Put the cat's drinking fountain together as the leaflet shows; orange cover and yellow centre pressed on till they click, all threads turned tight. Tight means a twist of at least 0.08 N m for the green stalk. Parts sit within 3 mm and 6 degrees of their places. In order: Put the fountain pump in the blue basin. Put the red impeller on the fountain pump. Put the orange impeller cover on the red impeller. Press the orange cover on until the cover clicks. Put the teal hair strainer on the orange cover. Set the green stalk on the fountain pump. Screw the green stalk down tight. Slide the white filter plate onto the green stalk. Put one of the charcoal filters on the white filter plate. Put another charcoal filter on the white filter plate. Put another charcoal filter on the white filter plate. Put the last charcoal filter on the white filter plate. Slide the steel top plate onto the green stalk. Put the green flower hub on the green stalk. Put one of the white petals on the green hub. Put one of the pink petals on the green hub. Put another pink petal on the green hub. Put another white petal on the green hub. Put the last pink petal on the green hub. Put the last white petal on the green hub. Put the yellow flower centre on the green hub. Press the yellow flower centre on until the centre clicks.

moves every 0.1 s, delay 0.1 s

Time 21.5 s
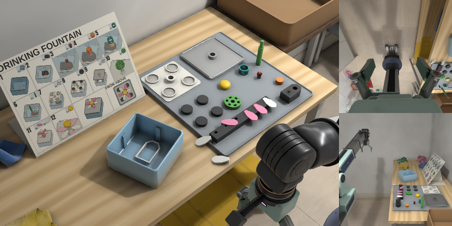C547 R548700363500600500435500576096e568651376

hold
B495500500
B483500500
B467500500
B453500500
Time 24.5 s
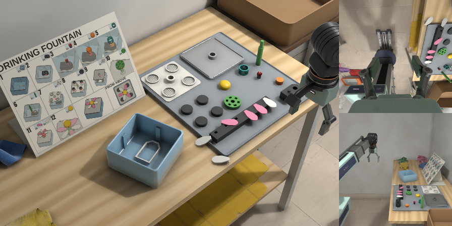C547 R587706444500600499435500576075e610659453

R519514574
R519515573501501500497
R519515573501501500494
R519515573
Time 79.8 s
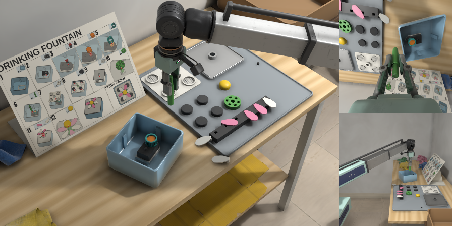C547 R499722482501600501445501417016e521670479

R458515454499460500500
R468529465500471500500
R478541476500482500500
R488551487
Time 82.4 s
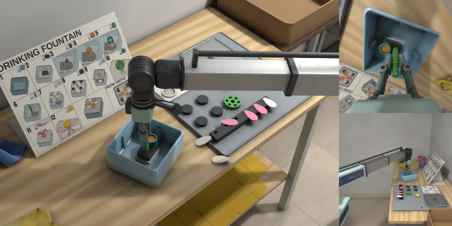C547 R485750466500600499481499402016e509695468

R499503500500547499500
R499502500500555499500
R499502500500558499500
R500502500500560499500
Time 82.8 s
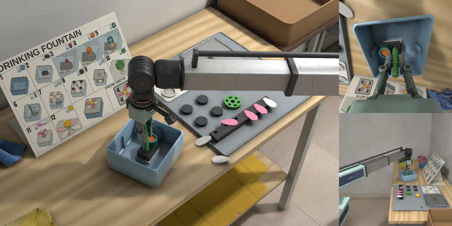C547 R485750466501600499441500419016e509695468

R500502500500560499500
R500502500500561499500
R500502500500561499500
R500502500500559499500
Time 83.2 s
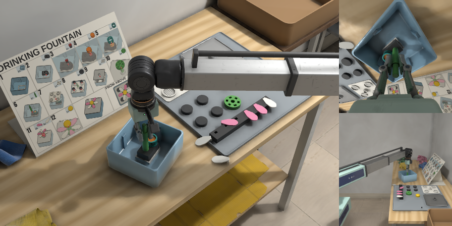C547 R484750466500600499405500469016e509695468

R500502500500550499500
R500502500500538499500
R500502500500529499500
R500502500500524499500
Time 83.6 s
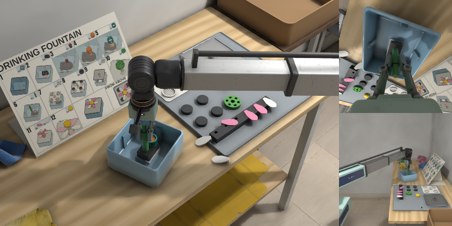C547 R484750466500600499402500519016e509695468

R500502500499522499500
R500502500499521500500
R500502500499521500500
R501502500500527499500
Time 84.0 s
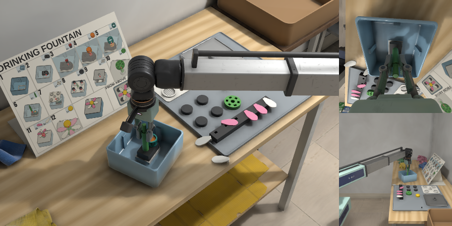C547 R484750466500600499410501544016e509695468

R500502500500538499500
R500502500500548499500
R500502500500555499500
R500502500500558499500
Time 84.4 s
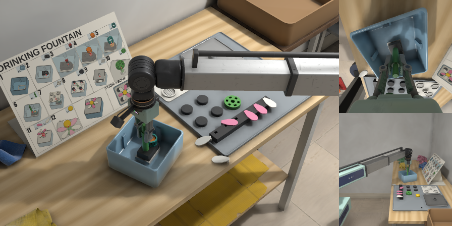C547 R484751466500600499437501577016e509695468

R501502500500560499500
R501502500499560499500
R501502500499560499500
R500502500499560499500
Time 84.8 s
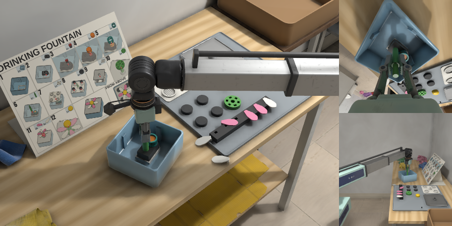C547 R484751466500600499486501599016e509695468

R500503499499560498500
R500502499499561498500
R500502499499561499500
R500502500499561499500
